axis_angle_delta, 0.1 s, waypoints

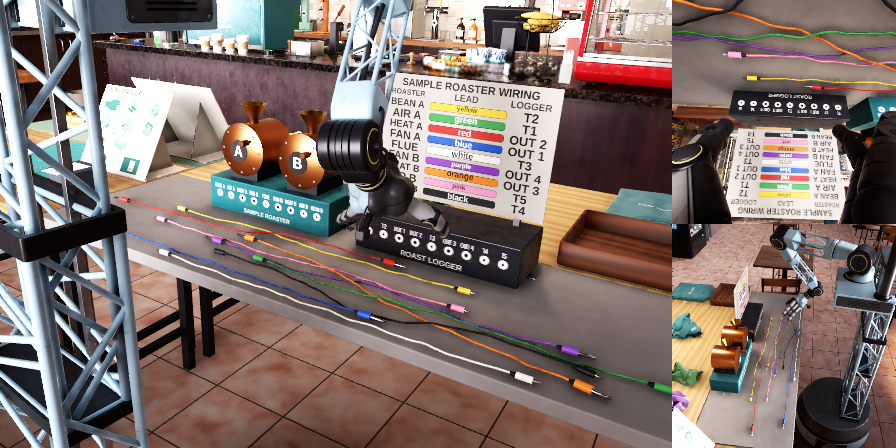R 491 -262 183, 74 7 -67, -10 100 0, 136, tips 0 -81 176, 30 123 159, 0 79 178, -30 123 159. Base. Camera -430 -819 586, 73 58 -36, 62 -78 3

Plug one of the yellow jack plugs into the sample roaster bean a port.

position: -0.1 0.5 -0.1; rotation: -0.77 0.57 -0.31 0.6; gripper: 13.4; thumb: 0.0 0.3 0.0; index: 0.0 0.2 -0.2; middle: 0.0 -0.2 0.0; ring: 0.0 0.3 -0.2
base: 0.0 0.0 0.0
